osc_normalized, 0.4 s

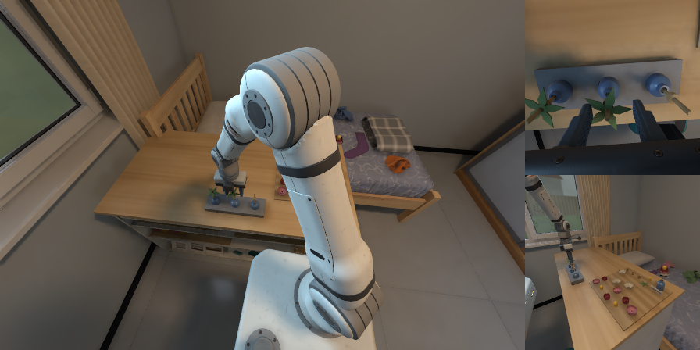R 366 346 126, 0 0 -100, 6 -100 0, 50. Base. Camera -2 163 757, 60 11 -79, 17 -98 0

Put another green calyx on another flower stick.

[0.000, -0.001, -0.062, 0.000, 0.000, 0.000, -0.11, 0.000, 0.000, 0.000]
